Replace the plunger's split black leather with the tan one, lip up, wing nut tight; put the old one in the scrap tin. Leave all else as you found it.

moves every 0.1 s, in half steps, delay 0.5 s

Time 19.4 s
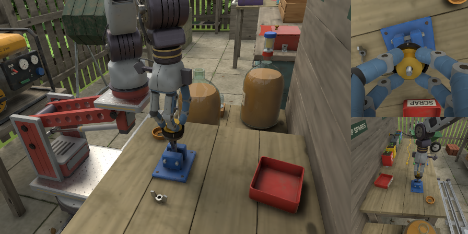C531 R495580372500600500550500587013t519486646i518515647m482515647r482484647e466467447

Ri500490496m500489495r500513495
Rt499507497i500489496m500488495
hold
Ri500489495r500514494
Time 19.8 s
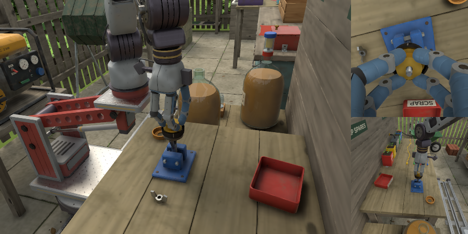C531 R495580372500600500550500587007t519489645i518512645m482511645r482487645e467467447

Rt500508497m500487495
Ri500488495
R501498498r500515494
Rm500486494r500515493
Rt499508496i500487494r500516493
hold
R500496500t499509496i500486494m500485493r500517493
R499478502
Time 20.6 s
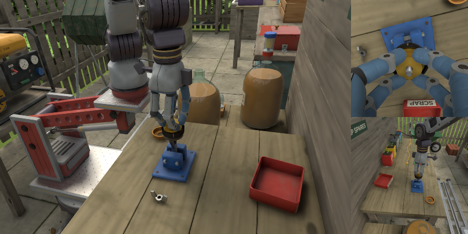C531 R495580372500600500550500587006t519489645i518512645m482511645r482487645e467467447

R499452502
R500434500
R502432501
R513454519
